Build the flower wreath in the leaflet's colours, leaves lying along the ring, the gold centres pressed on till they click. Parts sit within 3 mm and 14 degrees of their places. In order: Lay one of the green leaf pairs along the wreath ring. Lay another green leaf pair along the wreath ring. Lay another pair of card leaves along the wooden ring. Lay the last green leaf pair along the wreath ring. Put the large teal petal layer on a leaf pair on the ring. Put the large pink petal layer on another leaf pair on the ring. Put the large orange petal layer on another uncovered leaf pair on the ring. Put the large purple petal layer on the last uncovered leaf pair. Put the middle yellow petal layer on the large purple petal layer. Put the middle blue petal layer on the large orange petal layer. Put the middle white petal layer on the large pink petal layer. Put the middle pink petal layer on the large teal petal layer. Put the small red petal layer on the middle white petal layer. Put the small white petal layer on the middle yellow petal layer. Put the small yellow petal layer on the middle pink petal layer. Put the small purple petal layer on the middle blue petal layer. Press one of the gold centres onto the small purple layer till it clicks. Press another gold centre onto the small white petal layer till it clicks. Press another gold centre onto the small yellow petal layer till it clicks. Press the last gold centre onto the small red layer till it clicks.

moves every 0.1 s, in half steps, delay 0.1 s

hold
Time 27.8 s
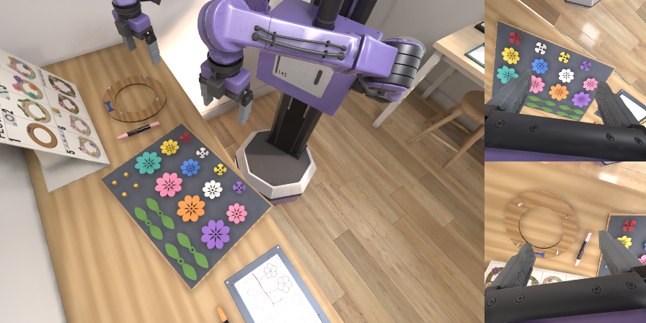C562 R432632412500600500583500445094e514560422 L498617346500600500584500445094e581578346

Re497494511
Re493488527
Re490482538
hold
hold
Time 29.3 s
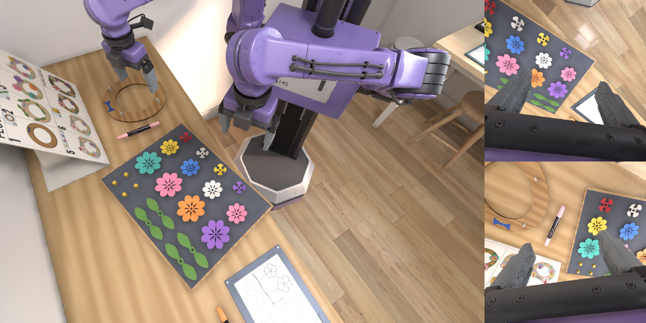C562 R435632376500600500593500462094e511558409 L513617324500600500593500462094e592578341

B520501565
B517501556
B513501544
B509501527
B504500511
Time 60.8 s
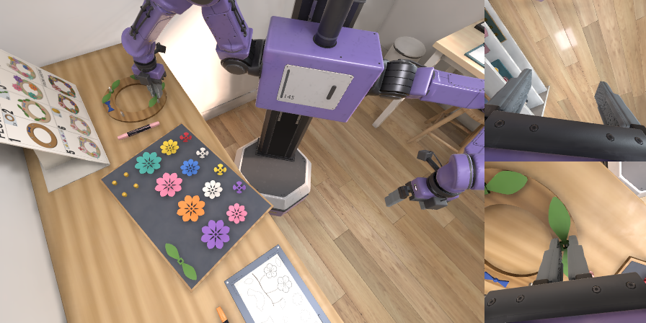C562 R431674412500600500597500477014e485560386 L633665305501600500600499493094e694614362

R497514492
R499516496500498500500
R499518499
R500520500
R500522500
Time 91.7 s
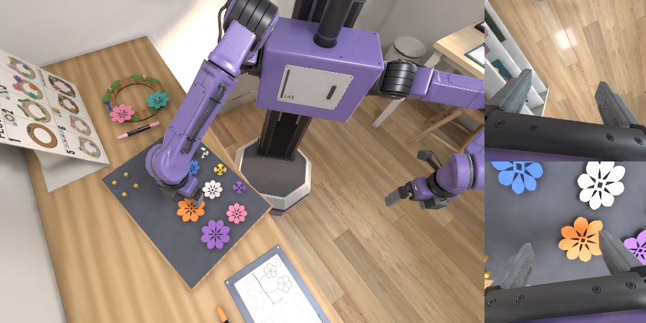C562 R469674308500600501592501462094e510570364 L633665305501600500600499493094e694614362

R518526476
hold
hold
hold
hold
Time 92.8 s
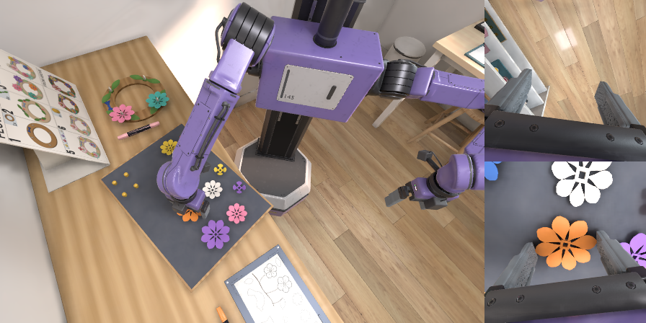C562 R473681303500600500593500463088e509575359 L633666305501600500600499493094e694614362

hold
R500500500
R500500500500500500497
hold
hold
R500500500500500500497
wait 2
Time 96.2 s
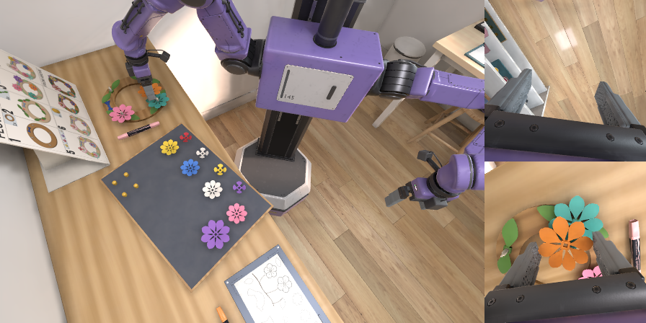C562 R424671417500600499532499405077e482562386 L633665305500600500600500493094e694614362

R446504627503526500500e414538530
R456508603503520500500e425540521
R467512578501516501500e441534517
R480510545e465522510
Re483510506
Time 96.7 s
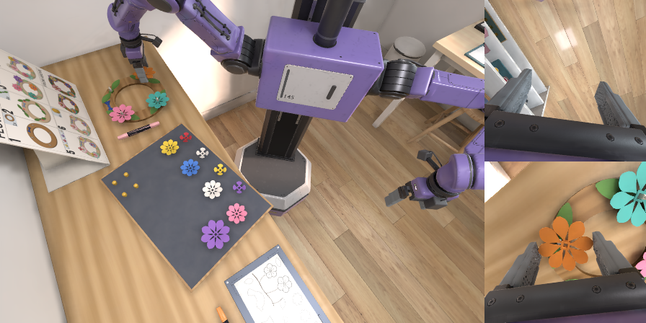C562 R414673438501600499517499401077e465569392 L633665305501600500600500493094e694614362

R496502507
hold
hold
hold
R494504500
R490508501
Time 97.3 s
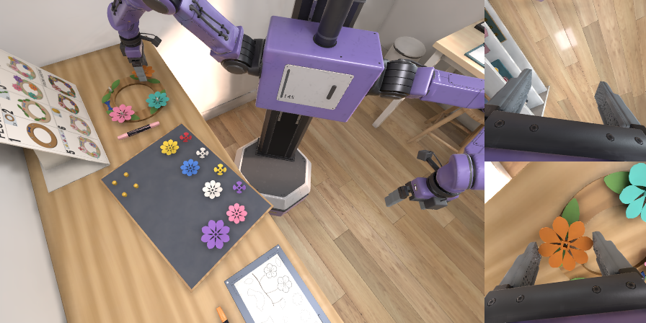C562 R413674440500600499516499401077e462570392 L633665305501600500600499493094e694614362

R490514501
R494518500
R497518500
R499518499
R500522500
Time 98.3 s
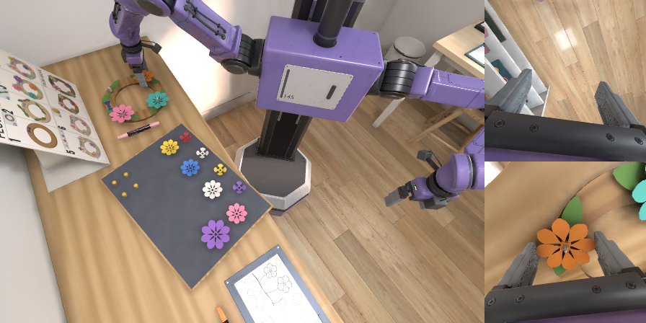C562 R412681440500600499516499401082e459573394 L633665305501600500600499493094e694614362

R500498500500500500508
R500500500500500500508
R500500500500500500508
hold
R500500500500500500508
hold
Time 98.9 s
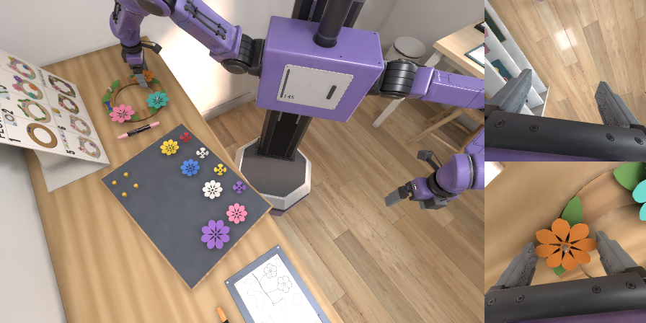C562 R412681440499600500516500401087e459573394 L633665305501600500600499493094e694614362

hold
R500498500500500500510
R500492500
R501470496
R506448486
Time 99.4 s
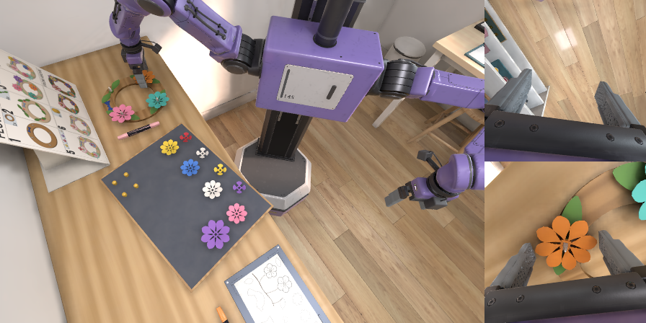C562 R412680440499600500516500401094e459573394 L633665305501600500600499493094e694614362

R521446453500498500500
R538458417500496500500
R551478390501494499500e581478428
R557492376e585484427
R558498374500494497500e588490429
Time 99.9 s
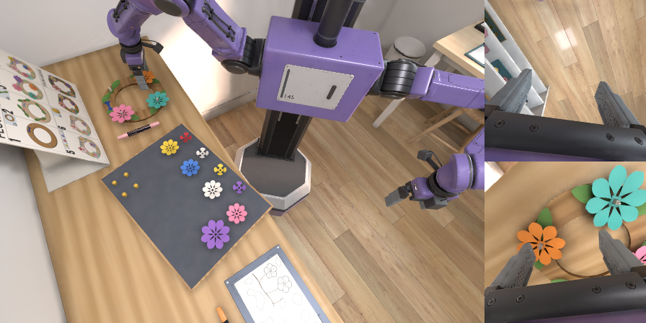C562 R418671426499600500518501402094e470567386 L633666305501600500600499493094e694614362

R561500374499494499500e591492438
R561500374499494499500e595496445
R562502376499494499500e598500451
R561502374
R562502376499494499500
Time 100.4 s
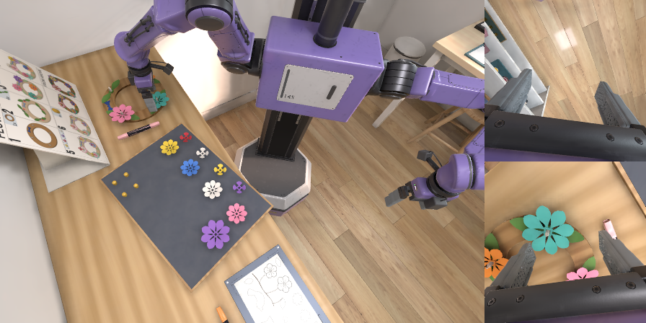C562 R431671400500600501522501402094e490566372 L633666305501600500600499493094e694614362

R562500376
R562500376497494500500e598512479
R564500374497494500500e588506494
R564500374499494499500e571494514
R564500374499494499500e549480535
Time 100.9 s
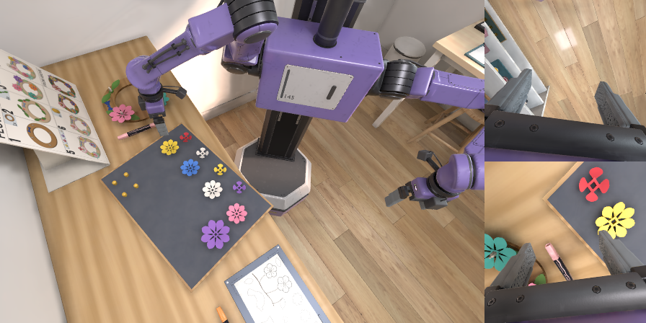C562 R444672375499600501526501403094e510568367 L633666305501600500600499493094e694614362

R564500374499494499500e530474541
R565500376499494499500e514474540
R565498373497494500500e501478535
R565498373497494500500e490482527
R565498373496494499500e480488517
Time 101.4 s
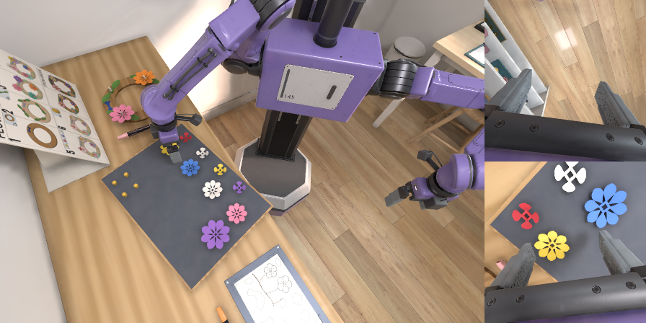C562 R457672350499600501529502404094e518564373 L633666305501600500600499493094e694614362

R565498373496494499500e480496503
R567498371497494497500e479502490
R568498373499494499500e479508482
R568498373499494499500e479514473
R567498374497494500500e476520467
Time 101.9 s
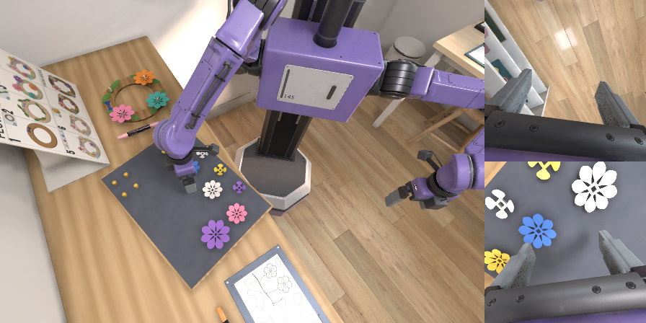C562 R471672324500600501534501406094e515564373 L633665305501600500600499493094e694614362

R567498374e482526459
R567500374497494500500e480532455
R568504376e487542448
R565510381499494499500
R560518390e486554443
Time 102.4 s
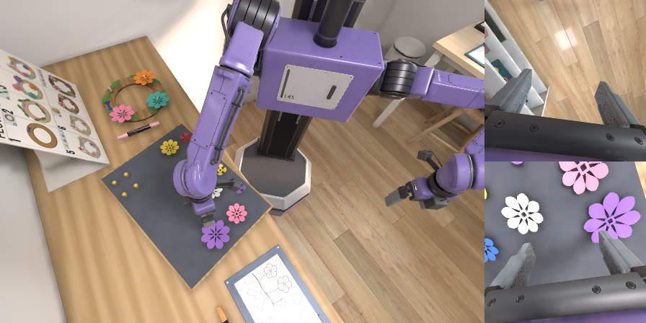C562 R485672299499600501537501407094e511570364 L633666305501600500600499493094e694614362

R545528415497496497500e486550452
R531534443e487540465
R516526470497498500500e493524479
Re497510492
hold
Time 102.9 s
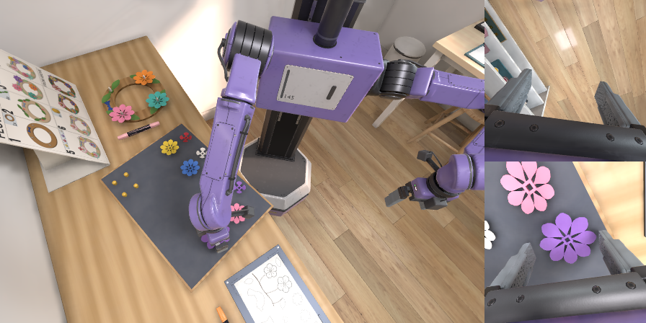C562 R493678285500600501539501408094e510580355 L633666305501600500600499493094e694614362

hold
hold
R499514499
R497526497500500500497
R499528499
R499518499500500500497
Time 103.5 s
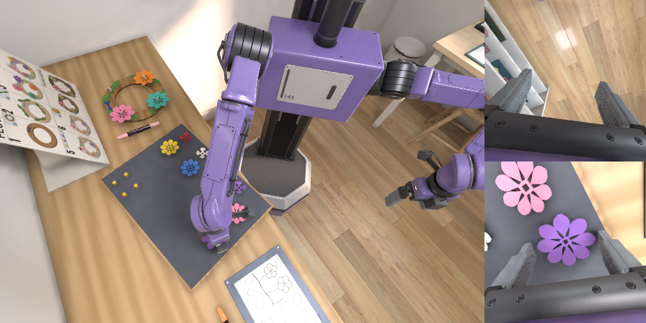C562 R493680284500600500539500408091e509581354 L633665305501600500600499493094e694614362

hold
R500502500500500500497
hold
R500500500
R500500500500500500497
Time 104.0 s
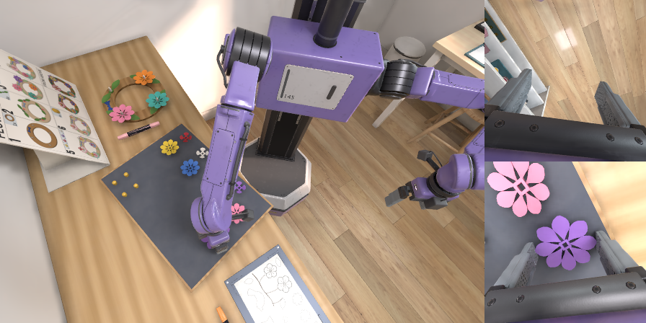C562 R493682284499600500539500408086e509582353 L633665305501600500600499493094e694614362

hold
R497484503
R493458510499498499497
R475440531499494499500
R450440564500490500500
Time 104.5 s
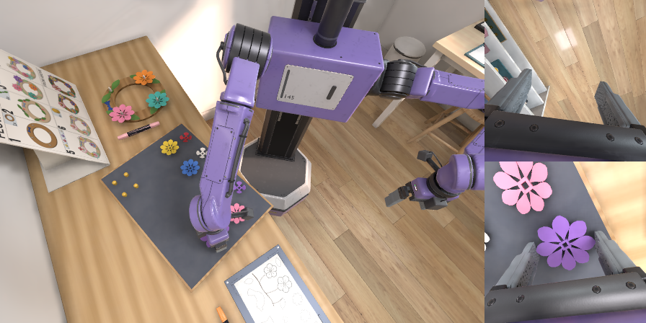C562 R492678285500600500540500408083e509580354 L633666305501600500600499493094e694614362

R429458593500488500500
R416476609500488500497
R411492614501488499500
R409498616503488500500
R411500617503488500500
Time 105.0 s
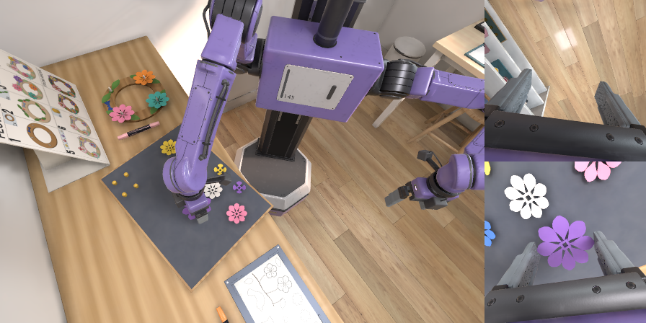C562 R477671304500600499547499412081e503568366 L633666305501600500600500493094e694614362

R411500617501486501497
R409500619500486500500
R409500619500488500500
R409500616501488501500
R409502616501488501500
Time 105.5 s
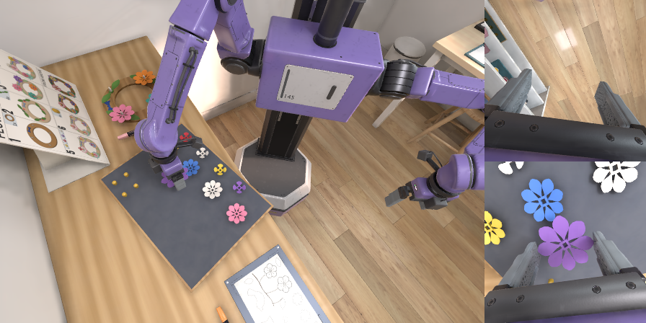C562 R458671328500600499555499417079e492561380 L633666305500600500600500493094e694614362

R409502616503488500500e460490559
R411502617503488500500e473492547
R409500619501488501497e486496528
R408500617501486501508e494498514
R408500617501486501500e492502503
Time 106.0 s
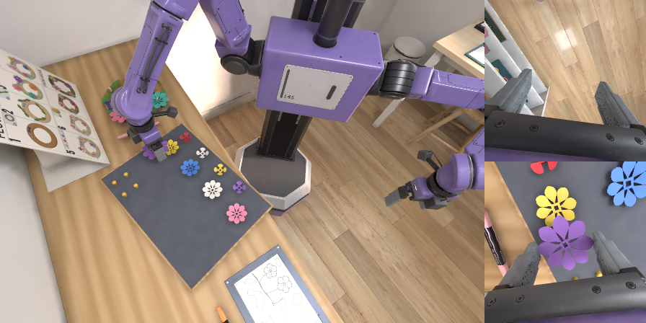C562 R439671352501600499563499422078e484559392 L633665305501600500600500493094e694614362

R408498617501488501500e486506497
R407498616501488501500e477510491
R405498617501488501500e470514487
R405498617501488501500e463520486
R407498619501488501500e456524484
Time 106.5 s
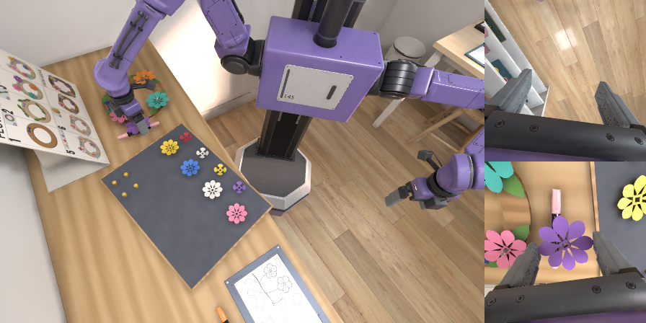C562 R420671376501600499570499428078e480560393 L633665305500600500600500493094e694614362

R407500619501488501500e448530484
R407498619503486503500e442536484
R405498617501486504500e436542490
R407498616500488503500e431546501
R408500614501488501500e425550515
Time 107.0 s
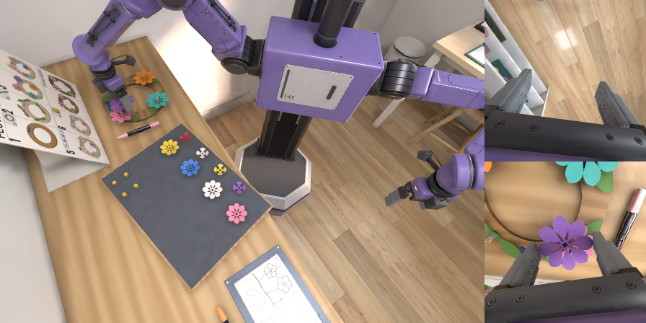C562 R401671400501600499576499435078e469566390 L633666305500600500600500493094e694614362

R411502614501488501500e426550531
R422506600501488501500e433550530
R439512578e446544523
R459512549501494501500e463534514
R477508525
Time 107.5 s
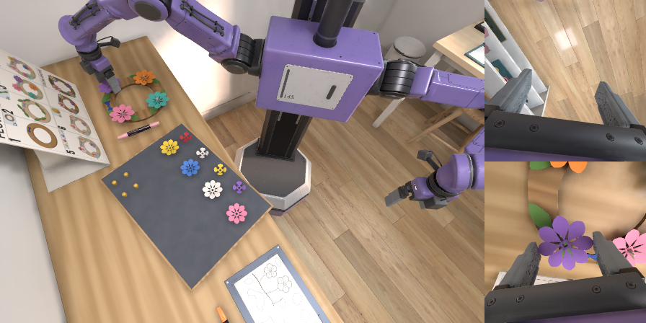C562 R385673420501600499581499441078e455576395 L633665305501600500600500493094e694614362

hold
hold
hold
R497504497
R493508496
R493512496
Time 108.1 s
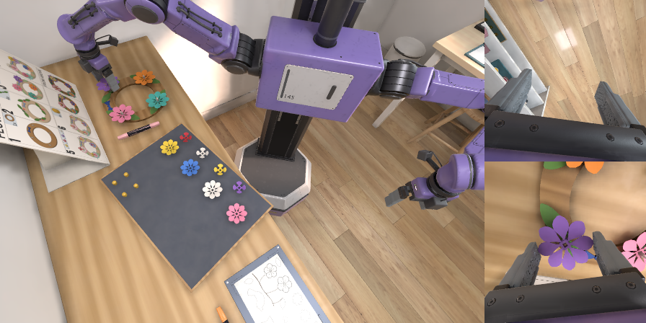C562 R383674422500600500581500442078e452579396 L633665305501600500600499493094e694614362

R494514497
R499516499
R500518500
R500522500
R500526500
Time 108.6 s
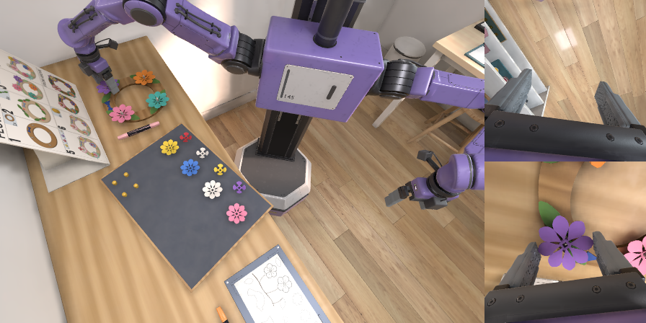C562 R382677422500600500581500442078e451580397 L633665305501600500600499493094e694614362

R500526500
hold
R500506500499500501508
R500498500500500503508
R500498500501500501508
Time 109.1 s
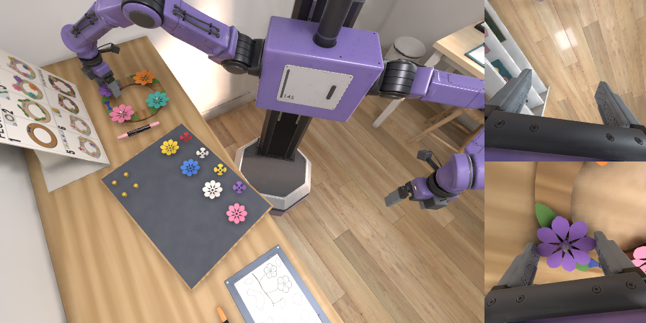C562 R382681422500600500581500442083e449582397 L633665305501600500600499493094e694614362

R500498500500500500508
R500500500500500500508
hold
R500500500500500500508
hold
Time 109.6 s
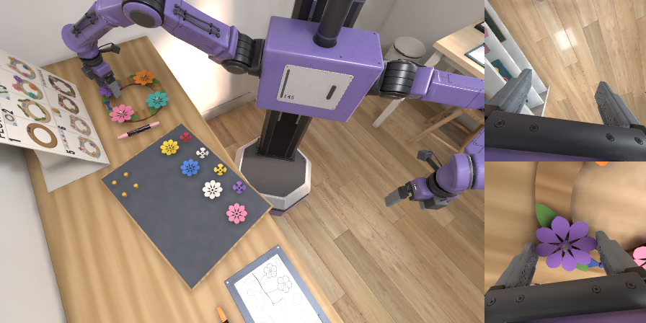C562 R382680422500600500581500442087e450582397 L633665305501600500600499493094e694614362

hold
R500498500500500500510
R501494499
R504472496500498500500
R511452489
R537448466500496500500
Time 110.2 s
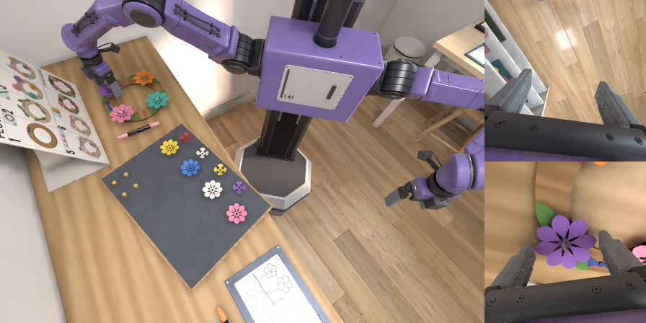C562 R382679421500600500582500442094e450581397 L633665305501600500600499493094e694614362

R564458439500494500497
R586476417500492500500e575450442
R595488408501490499497
R598496405501490499500
R598500405500490497497
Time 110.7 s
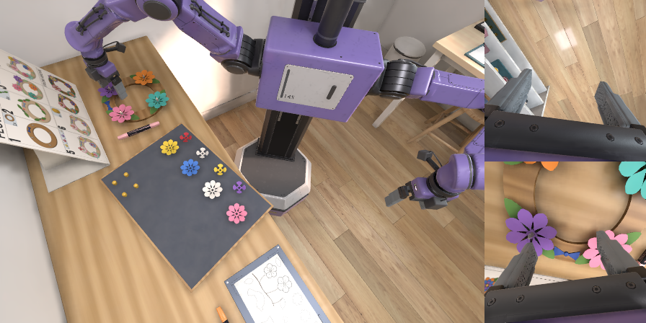C562 R395671409499600500584501446088e463571388 L633666305501600500600499493094e694614362

R601502405499490499500
R601502405499490499497e588476458
R601500405499490499500e592480459
R601500405500490497497
R599500404500490497500
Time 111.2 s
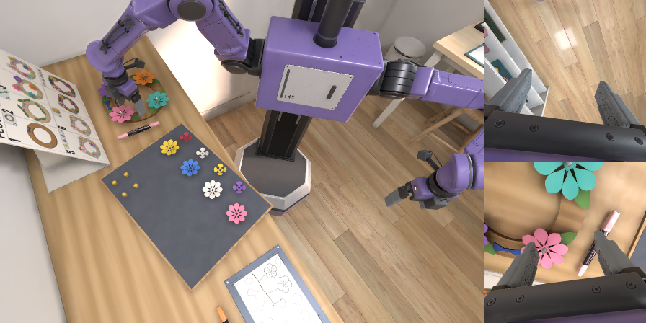C562 R415671390499600500588501452082e481565379 L633666305501600500600499493094e694614362

R598502405499490499497
R598502405499490499500
R598504405499490499497e591500480
R595510408500490500500
R589518417500492500497
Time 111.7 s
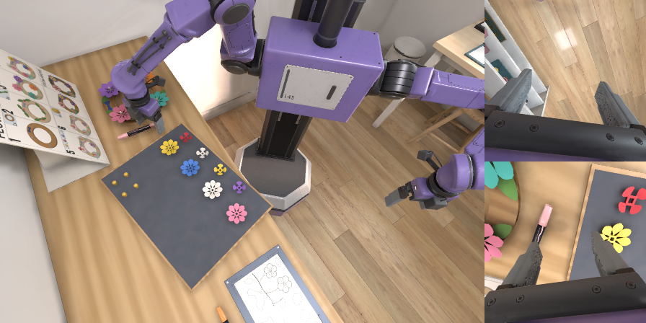C562 R435672370499600500591501458073e500563374 L633665305501600500600499493094e694614362

R568530435499494499500
R545536458500494497500
R523528477
R510516490
hold
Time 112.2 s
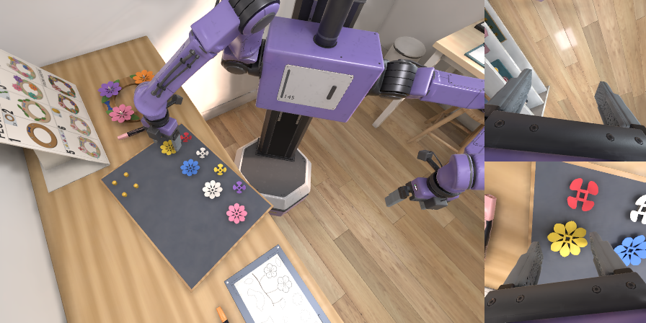C562 R449677358500600501593501463070e509565370 L633666305501600500600499493094e694614362

R501500499497500500497
R500500500497500500497
hold
R500502500500500500500
R500500500
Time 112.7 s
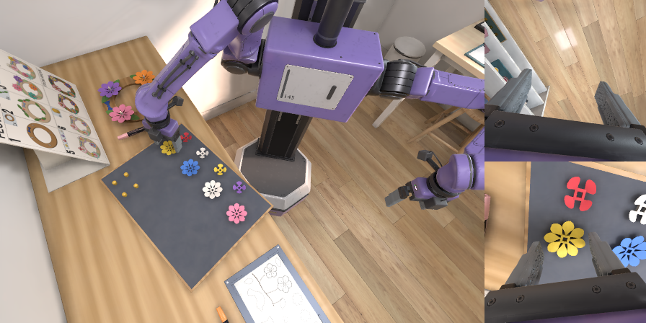C562 R449678357500600499593500463067e509565371 L633666305501600500600499493094e694614362

hold
hold
R501514501
R501526501500500500497
R501526501
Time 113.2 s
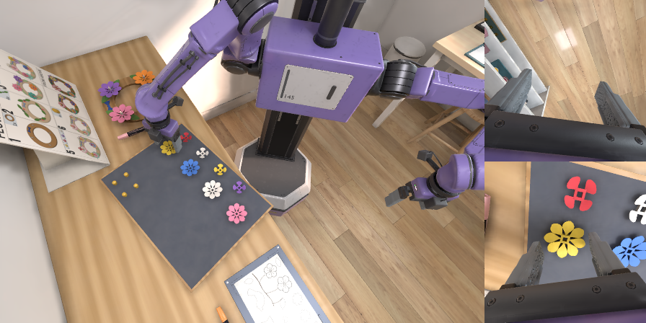C562 R449678357500600500593500463067e509565371 L633666305501600500600499493094e694614362

R500516500500500500497
hold
R500502500500500500497
hold
R499502501500500500497
